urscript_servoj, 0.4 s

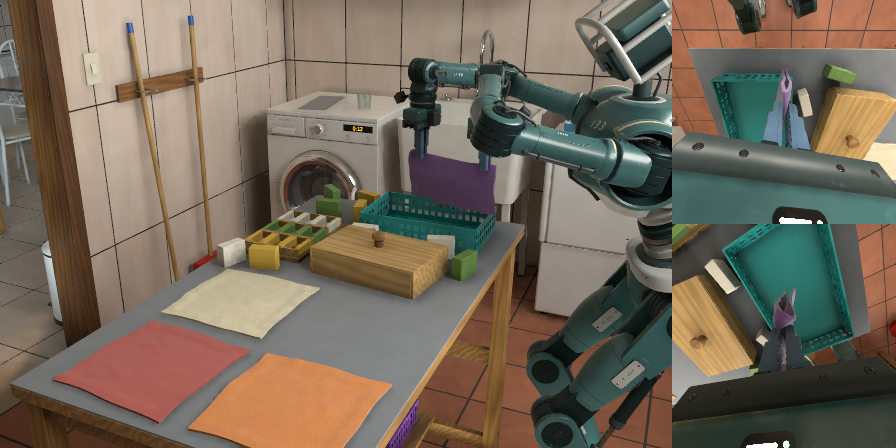R joints 106 20 -90 74 -77 100 82, 523 -87 234, 0 0 -100, -46 -89 0, 7. L joints 104 16 -80 103 -73 100 -117, 360 -2 233, 0 -1 -100, 46 89 -1, 6. Torso joints 350. Base. Camera 367 1652 693, 20 -91 -35, -98 -21 -1
servoj([1.8561, 0.3486, -1.5749, 1.2848, -1.3406, 1.7386, 1.4320]) # right
rq_move(239) # right
servoj([1.8210, 0.2743, -1.3956, 1.8041, -1.2711, 1.7382, -2.0378]) # left
rq_move(241) # left
set_torso([0.350])
set_base([0.000, 0.000, 0.0000])

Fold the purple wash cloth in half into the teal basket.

rq_move(237) # right
rq_move(237) # left
set_base([0.000, 0.000, 0.0001])
